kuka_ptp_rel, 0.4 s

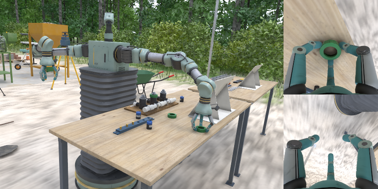R joints 81 44 -67 123 -138 137 127, 405 -195 184, 0 0 -100, 17 99 0, 70, tips 0 -43 146, 38 22 147, -38 22 147. L joints 81 104 -119 51 -83 74 5, 79 812 16, 0 0 -100, 7 100 0, 53, tips 0 33 146, 30 -18 146, -30 -18 146. Torso joints 347. Base. Camera 1237 1245 484, -78 -58 -24, -61 79 6

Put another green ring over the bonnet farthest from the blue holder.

R: PTP_REL {A1 -0.10, A2 0.06, A3 0.01, A4 0.04, A5 -0.03, A6 -0.07, A7 0.00}
R: GRIP(70.3)
L: PTP_REL {A1 -1.88, A2 2.15, A3 7.75, A4 2.18, A5 -6.61, A6 4.95, A7 0.35}
L: GRIP(37.1)
L: SET_thumb({thumb_x 0.0, thumb_y -1.3, thumb_z -0.6})
L: SET_index({index_x -1.5, index_y 0.2, index_z -1.4})
L: SET_middle({middle_x 0.6, middle_y 1.1, middle_z -0.8})
